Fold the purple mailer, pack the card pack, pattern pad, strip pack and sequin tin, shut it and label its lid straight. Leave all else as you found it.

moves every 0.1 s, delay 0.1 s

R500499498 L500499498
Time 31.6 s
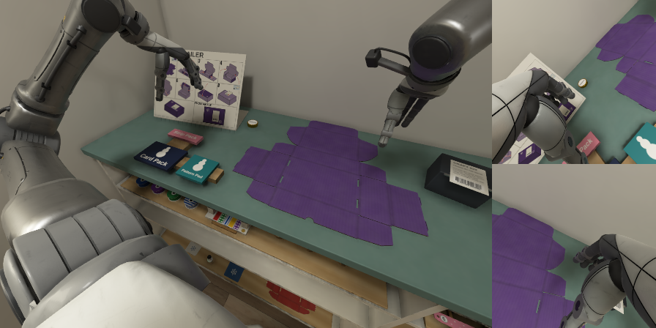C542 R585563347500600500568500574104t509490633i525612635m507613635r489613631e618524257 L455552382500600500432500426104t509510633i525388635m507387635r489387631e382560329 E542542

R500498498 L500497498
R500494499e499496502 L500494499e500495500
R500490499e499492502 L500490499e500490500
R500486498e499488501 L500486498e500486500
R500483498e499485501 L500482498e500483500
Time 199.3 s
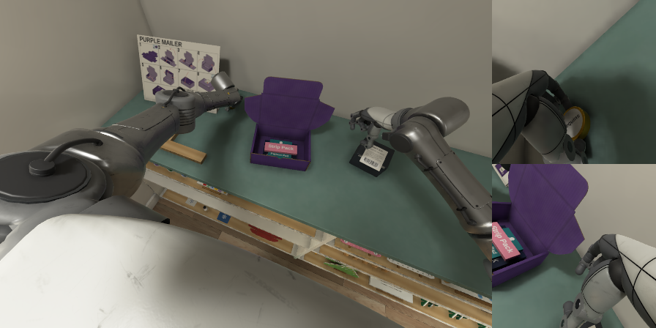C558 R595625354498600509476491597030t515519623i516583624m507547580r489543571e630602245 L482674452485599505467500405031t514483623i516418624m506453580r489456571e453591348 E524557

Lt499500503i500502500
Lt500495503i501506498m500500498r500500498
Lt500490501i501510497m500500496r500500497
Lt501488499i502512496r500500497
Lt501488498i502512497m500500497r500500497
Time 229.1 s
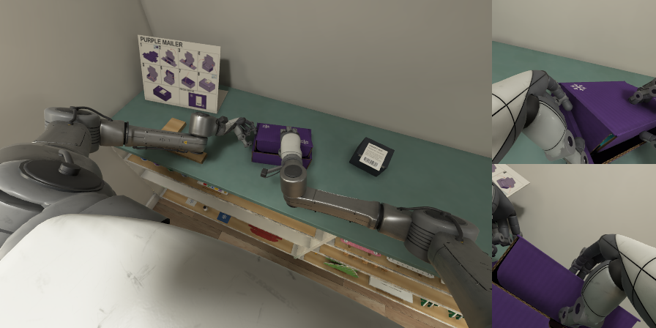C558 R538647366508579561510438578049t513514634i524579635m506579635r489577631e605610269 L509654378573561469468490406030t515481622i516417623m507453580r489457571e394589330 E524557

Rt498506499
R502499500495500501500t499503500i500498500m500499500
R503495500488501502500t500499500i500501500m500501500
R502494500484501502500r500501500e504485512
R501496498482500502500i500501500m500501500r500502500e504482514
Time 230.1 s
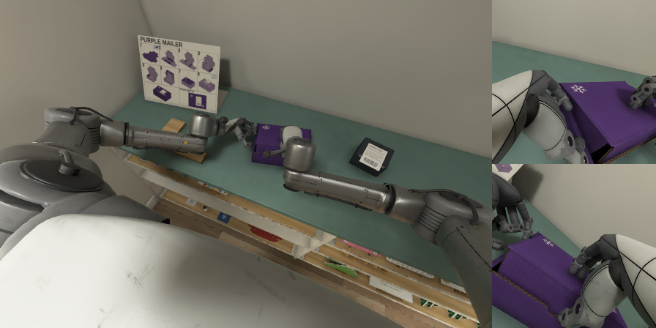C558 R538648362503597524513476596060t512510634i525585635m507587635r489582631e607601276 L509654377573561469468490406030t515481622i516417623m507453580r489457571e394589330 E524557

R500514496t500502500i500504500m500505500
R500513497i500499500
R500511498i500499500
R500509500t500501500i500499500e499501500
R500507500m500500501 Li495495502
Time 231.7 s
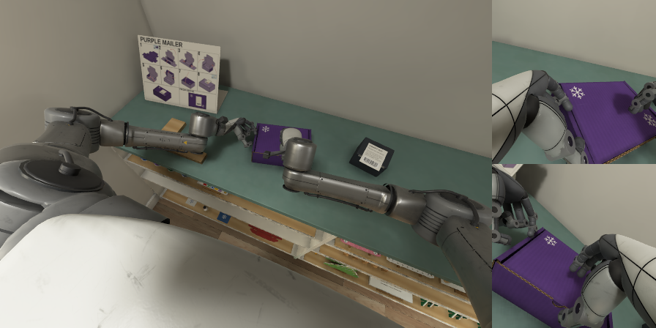C558 R537648359502598521513479597062t512512634i525590635m507589635r489590631e607602276 L509654377573561469468490406029t515481622i516418623m507453580r489457571e394589330 E524557

hold
Li495494501
hold
R501500500
hold
hold
Li495494502
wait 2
R509497492502502499500t501503500i500496500m500497500r500496500e507499495 L496498499502505503500t500497500i499502501
R518494484505504498500t501507500i500493500m500493500r500493500e514501488 L493488500507511505500t501495501i501505501
R521492481506505498500t502509500i500490500m500490500r500490500e515503484 L496483502509513506500i501505499
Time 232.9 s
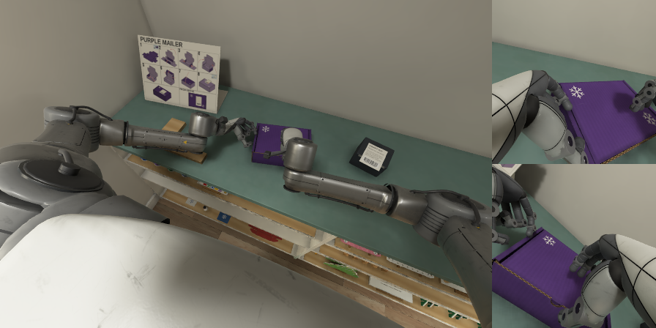C558 R539647358504598522514478596060t512512634i525589635m507589635r489589631e609601275 L509654377571563468465491407030t515480622i516416624m507453580r489457571e394587330 E524557

R521492481506505498500t502510500i500490500m500489500r500494500e513503484 L500483503510513505500
R521493481505505498500t500503500i500498500m500499500r500495500 L503488503510514505500t500501499i500502499
R522495482505505497500t500508499i500496500m500499500r500496500 L504492503510514505500t500498499i500505499m500500499r500500499
R525496484506506497500t500501500m500498500r500498500 L505494504510514505500t500500499i500501500m499500500r500500501
R527498486506506497500t500502500i500497500r500498500e514501482 L506495504510514505500t500498500i500501500r500500501
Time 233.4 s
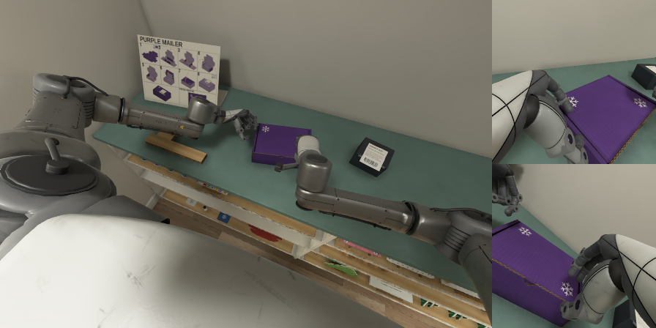C558 R550643349510594532522467592040t514523634i525579635m507580635r489578631e617603265 L508648379556575465443504418022t515477622i517423623m507453580r489457571e396573338 E524557

R529499487505506498500t500504499i500497499e514499483 L508494504511513505500t500500501i500499501m500500501
R530500487505507498500t500501500i501500500e514500481 L508494504511513505500
R531500488506507497500t500502500i500498500m500499500e513500481 L508495503510514505500
R531501489506506497500t500498500i500501500e513499481 L507495504510514504500e516493510
R532501490506506498500t500499500e512498481 L507495504510513504500e515494509
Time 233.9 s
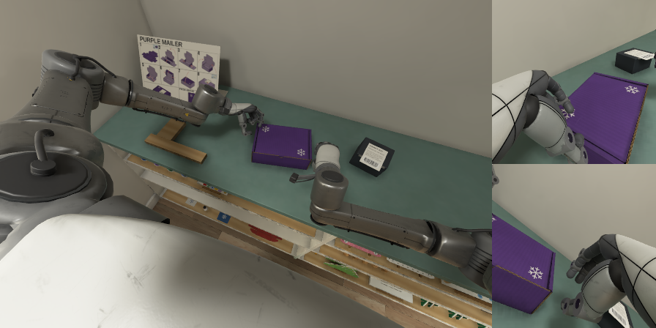C558 R566643342519590540531456584032t515527634i525575635m506576635r489576631e624604253 L511646382539586469423512437021t515476623i517423624m507453580r489457572e404565345 E524557

R532501490506507498500e511498481 L507495503510513505500e517492510
R532501490506507497500e510498482 L507495503511513505500e517491510
R531501490505507497500e509499482 L507495504511513505500
R531501490506506498500m500501500e509498482 L507494503510514505500
R531502490506506498500e509497483 L507495503510514505500
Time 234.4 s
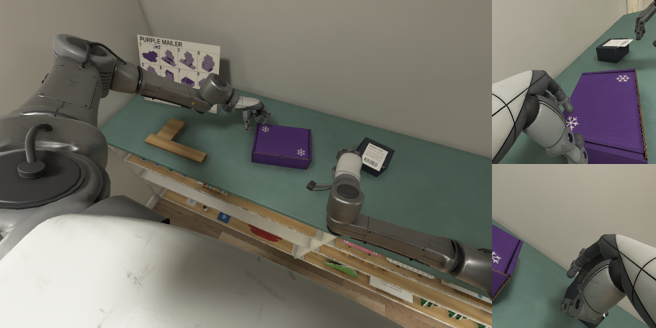C558 R584643337528584546539446575033t515526634i525575635m506575635r489576631e630603242 L514644385525595479409516462021t515476623i517423624m507453580r489457572e412560350 E524557

R531502491506507497500e507497485 L507495503511513504500
R531502492506507497500e506498486 L507495503511513504500
R529505494506506497500e504499488 L506496503510513505500
R527507497506506497500e502501491 L506496503510514505500
R524509500506505497500e500502495 L507495504511514505500
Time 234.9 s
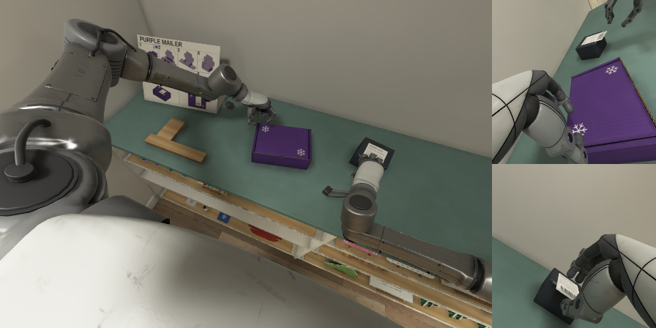C558 R601645333538577552544436563034t515526634i525575635m506576635r489576631e634601233 L517642388513599494401512490021t515476623i517423624m507453580r489457572e419555353 E524557

R520511503505503497500 L507496503510513505500
R516512506505501497500 L506495503510513505500
R512511507504500497500 L505496502510512504500
R506506504503500498500 L503497501506507502500
R501502500501500499500 L500498500502503501500
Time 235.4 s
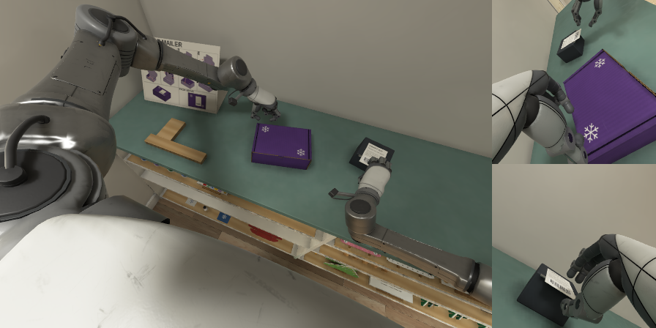C558 R612651336545569557543428554034t515526634i525575635m506576635r489576631e633603232 L520641391505599512401503517021t515476623i517423624m507453580r489457572e426551356 E524557

L499499499
R499499499
hold
hold
R499499499
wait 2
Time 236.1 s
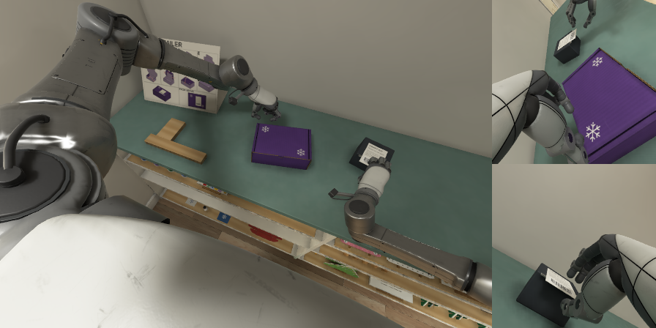C558 R612651336545568557542427554034t515526634i525575635m506576635r489576631e633604232 L520640391505599513402502519021t515476623i517423624m507453580r489457572e427550356 E524557

hold
R502505501505500496500t500502500i500498500m500497500r500498500
R504511504510500493500t501504500i500497500m500495500r500496500
R506512508511500492500i500497500
R508509511510500492500t500503500i500497500m500495500r500496500e488510515
R509505512509500493500t500502500i500497500r500497500e490506515
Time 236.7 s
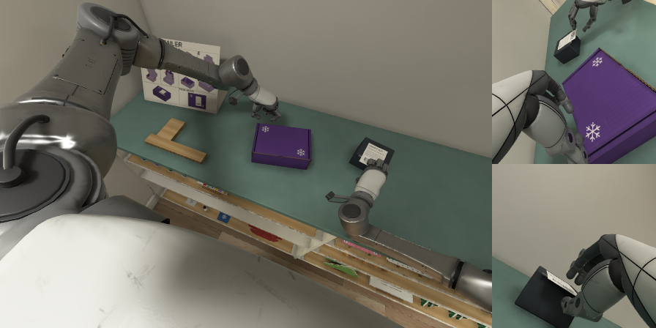C558 R615655339551557564536418545027t515529634i525573635m506572635r489573631e629608234 L520640391505599513402502519021t515476623i517423624m507453580r489457572e427550356 E524557

R509501511506500495500t500502500i500497500e493503512
R507500508503500498500t500501500i499500500
R505499504t500507498i499498499m500498499
Rt500501500i500499500m500500501
R500499500t500501500m500499500
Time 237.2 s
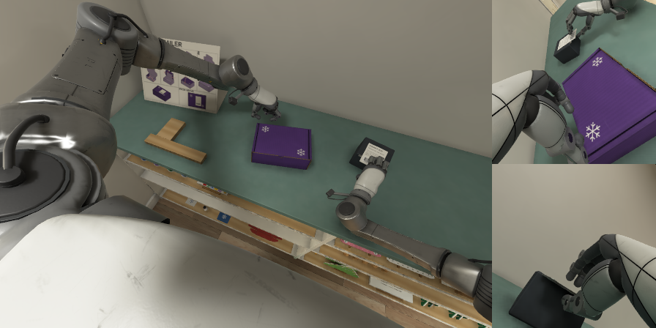C558 R619656344555547569529412536020t516533633i524570635m506568635r489570631e626610239 L520640391505599513402502519021t515476623i517423624m507453580r489457572e427550356 E524557

Rt500506499i500497500m500498500
Rt500499501i500500501m500501500
Rt499500500i500501500m500499500r500497500
Rt499496501i500501500m500499500r500500501
Rt500502501i500496500m500495500r500497500
Ri500497501m500495500r500495500
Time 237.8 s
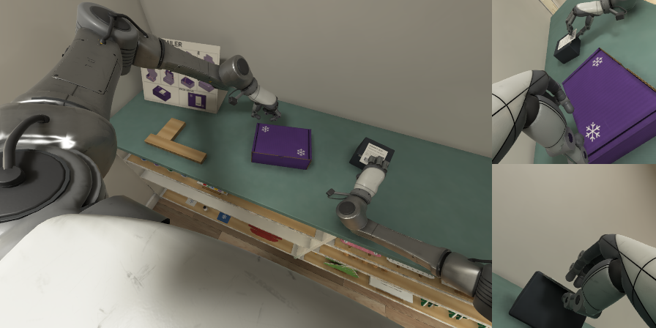C558 R619656345555547569529412537017t516534634i525569635m506567635r489568631e626609239 L520640391505599513402502519021t515476623i517423624m507453580r489457572e427550356 E524557

Rt501504500i500496500m500495500
Rt501505500i500495500m500495500r500495500
Rt501505500i500494500m500495500r500495500
Rt501504500i500495500m500495500r500495500
Rt501505500i500494500m500496500r500495500
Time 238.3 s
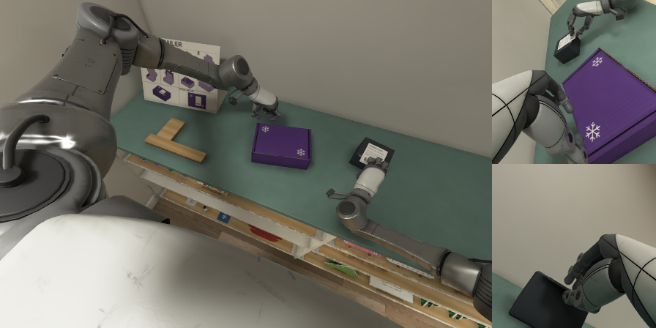C558 R619656345555547569529412537005t517540634i525562636m506559635r489561631e626609239 L520640391505599513402502519021t515476623i517423624m507453580r489457572e427550356 E524557

Rt500503499i500498499m500499499r500494500
Rt501509497i499496498m500497498
Rt501515494i499494497m500495497
Rt501516494i499493497r500497499
Rt501516494i499492497m499493497r500496498
